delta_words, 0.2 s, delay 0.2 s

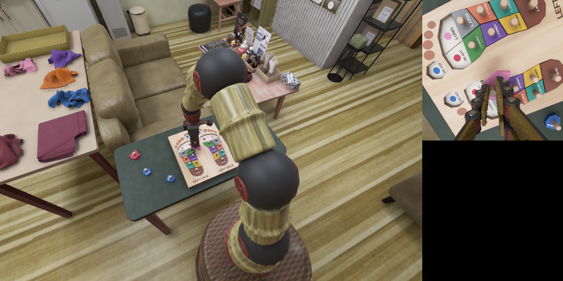R -83 861 573, 0 100 0, 6 0 -100, 10. Base. Camera 967, 0 83 56, 100 0 0

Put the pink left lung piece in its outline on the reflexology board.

R right 65 down 1 away 67 ccw 23 close 4 B500500500
